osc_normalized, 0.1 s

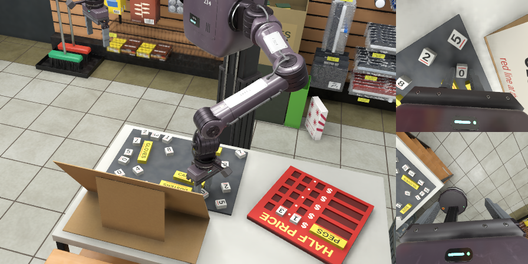R 463 -201 331, 0 0 -100, 0 -100 0, 110. L 458 424 33, 0 0 -100, 100 6 0, 34. Base. Camera 1156 1171 1084, -52 -59 -62, -77 63 5

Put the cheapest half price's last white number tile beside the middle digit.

[0.000, 0.000, 0.000, 0.000, 0.000, 0.000, -1.00, -0.002, 0.000, -0.003, 0.000, 0.000, 0.000, 0.67, 0.000, 0.000, 0.000]
